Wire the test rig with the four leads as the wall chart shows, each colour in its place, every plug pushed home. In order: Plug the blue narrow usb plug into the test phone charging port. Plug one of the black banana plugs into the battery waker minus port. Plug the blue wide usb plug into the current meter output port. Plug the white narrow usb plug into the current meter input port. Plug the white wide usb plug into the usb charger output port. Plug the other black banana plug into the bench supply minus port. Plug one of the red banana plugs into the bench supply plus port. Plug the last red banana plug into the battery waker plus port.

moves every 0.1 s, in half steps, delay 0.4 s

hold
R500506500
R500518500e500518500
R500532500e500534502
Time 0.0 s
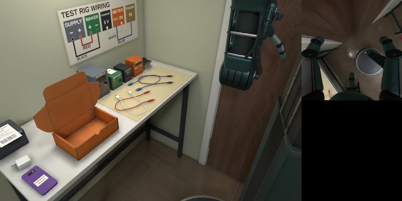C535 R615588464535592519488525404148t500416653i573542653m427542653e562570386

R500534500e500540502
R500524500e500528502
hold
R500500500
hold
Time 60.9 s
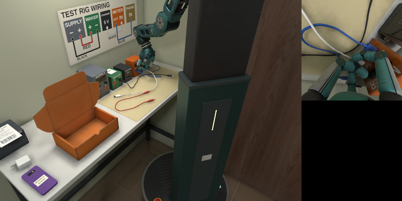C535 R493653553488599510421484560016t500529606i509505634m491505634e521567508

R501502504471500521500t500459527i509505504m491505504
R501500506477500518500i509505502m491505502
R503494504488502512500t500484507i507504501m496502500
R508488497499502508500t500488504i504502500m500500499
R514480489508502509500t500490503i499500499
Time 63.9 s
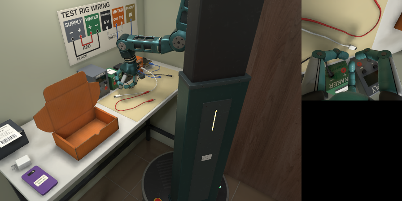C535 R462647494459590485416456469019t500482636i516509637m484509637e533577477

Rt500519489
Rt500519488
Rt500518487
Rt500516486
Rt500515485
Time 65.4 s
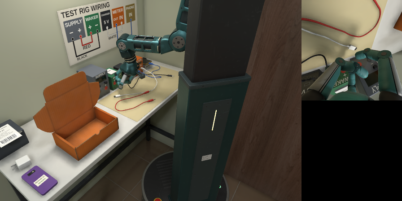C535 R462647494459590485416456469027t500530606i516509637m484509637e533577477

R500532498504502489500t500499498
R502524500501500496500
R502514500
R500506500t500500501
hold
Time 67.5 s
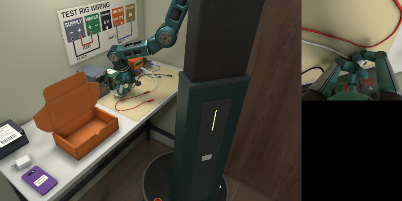C535 R462660493477597492408475470016t500529605i509505634m492505634e519573479

R503470504500504510500
R508456509501508516500
R514444522509516527500
R524442534514528532500
R533448549514540532500
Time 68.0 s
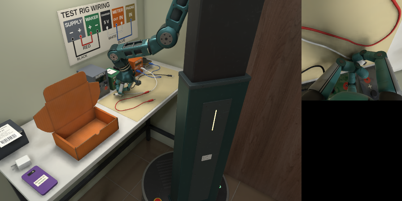C535 R462658493475597492408474471016t500530606i509505634m492505634e520574479

R539460560511550527500
R543480570501558518500
R543496572492562512500
R541508572484562503500
R538518566479558494500
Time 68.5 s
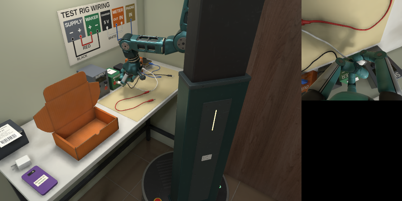C535 R466644501454589506412455486016t500530606i509505634m492505634e540578475

R526528556475546484500
R516532544471534477500
R501532530473520472500
R493528518477508472500
R491520508484500478500
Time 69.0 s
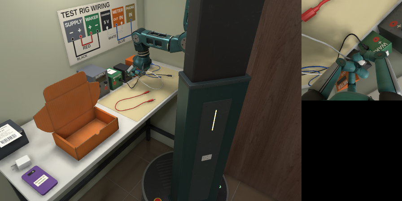C535 R477643520457587524421451536016t500530606i509505634m492505634e543578475

R492512503491500485500
R496506501497500492500
hold
hold
hold
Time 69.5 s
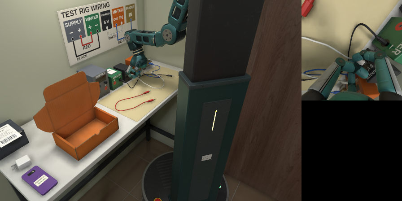C535 R479652527480598510421478557016t500530606i509505634m492505634e525574490

hold
R497500505499504496500
R494500509501506492500
R492500510501504494500
R491500508
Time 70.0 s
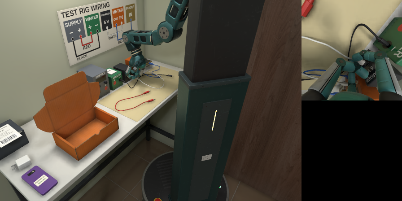C535 R478652527484598508420482557016t500530606i509505634m492505634e522573492

R488498510505500505500
R480496516510500512500
R473496521t500499498
R468494526505500507500
R468494526t500499498
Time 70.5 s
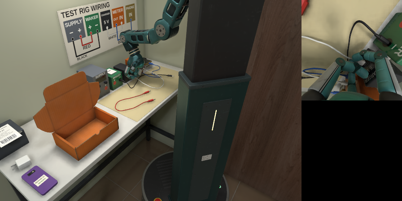C535 R477653528488599509421485560016t500530606i509505634m492505634e519571495

R470494526
R477494520
R487494517t500500501
R490496512
R494500509
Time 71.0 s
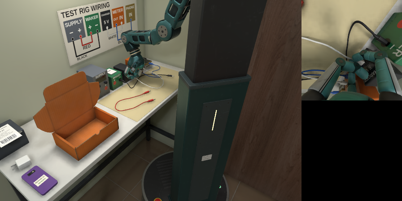C535 R476653528484598512422480559016t500529604i509505633m492505633e520571494

hold
hold
R491496508
hold
R493498507
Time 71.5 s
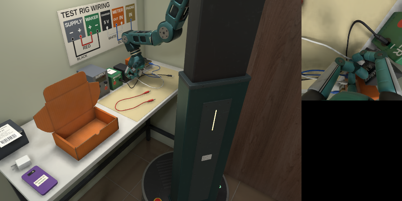C535 R477653528482598513422478559016t500529605i509505633m492505633e522573492

R497498505500500500500
R500500502
R504500497
R507500495
R507500495t500501501
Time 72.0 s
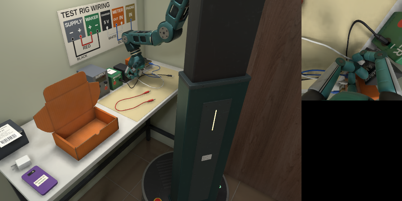C535 R477653528482598513422478559016t500529604i509505633m492505633e522573492

Rt500501502
R502500500
Rt500499498
R500500500
hold
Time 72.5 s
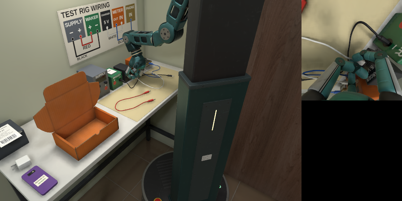C535 R478653528482598513422478559016t500529605i509505633m492505633e524573491

R500498500498500498500
R498496500495496495500
R494494501492492491500
R492496503494494491500
R491498506
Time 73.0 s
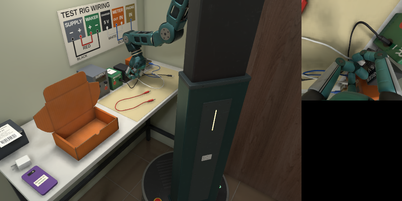C535 R478653527483598513422478559016t500528604i509505633m492505633e524573491

R487500508503500506500
R482498513508500513500
R478496516508500511500
R475494519
hold
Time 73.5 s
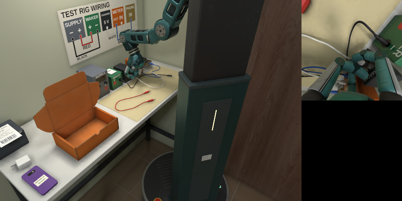C535 R477652528487599509419485557015t500528604i509505633m492505633e519571494

hold
R491498506
R498498500
R502498498t500501501
R505500495t500501502
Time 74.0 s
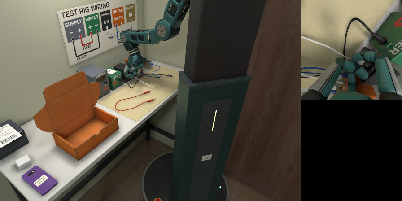C535 R475652529483598512420479556015t500528604i509505633m492505633e519571494

Rt500501502
R505500495
hold
hold
R502500498t500489511i499500503m500500503
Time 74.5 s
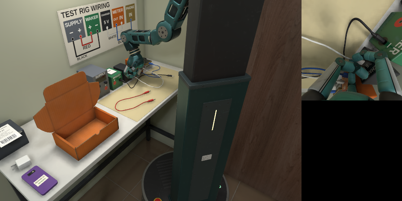C535 R475652529482597513420478556016t500529605i509505634m492505634e521572493

R498500500t500462529i505503504m495503504
Rt500459527i508505503m491505503
R498498502i509505502m491505502
R502494500503500504500i505503500m493504501
R507488495503500506500t500488504i501500499m495503500
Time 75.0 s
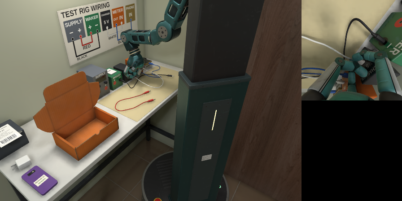C535 R475652529482598512420478556013t500524612i509505635m491505635e521572493

R518474487511500514500t500489504m500500499
R525458483516502524500t500494502m502499499
R535452480520510531500t500500501m503498499
R538454485519522537500t500503499
R540472497511544537500
